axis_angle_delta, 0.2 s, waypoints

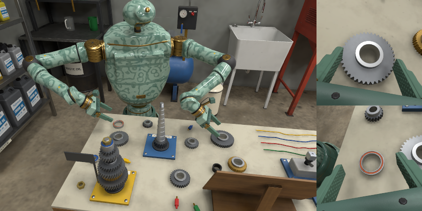R 360 -188 865, -3 76 -64, 100 4 0, 84. L 546 334 846, 35 69 -64, 89 -46 -1, 82. Base. Camera 1275 -118 1534, -81 16 -57, 19 98 1

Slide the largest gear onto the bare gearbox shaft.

right position: -0.4 -0.6 -2.6; rotation: -0.30 -0.08 -0.95 1.6
left position: 0.0 0.0 0.0
base: 0.0 0.0 0.0
